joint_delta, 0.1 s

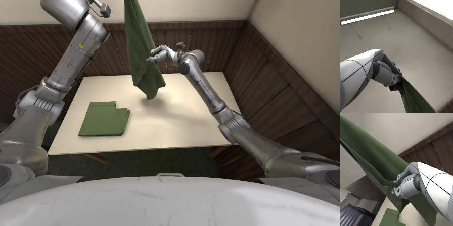R joints 39 12 -27 101 51 -48 65, 678 115 400, -15 95 -29, 99 17 3, 0, tips 17 42 135, 26 54 136, 6 53 136, -11 52 131. L joints 47 44 -23 118 2 -41 54, 720 166 679, 87 -35 -35, -32 13 -94, 0, tips 17 -41 135, 25 -53 135, 9 -55 137, -11 -52 132. Torso joints 857. Base. Camera 127 2 762, 54 0 -84, 1 -100 0

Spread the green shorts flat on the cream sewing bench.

R501498499499497500501500t506541478i493476488m499488493r500501500 L498502502501501502501500t505460480i493522489m496515492 B500504500
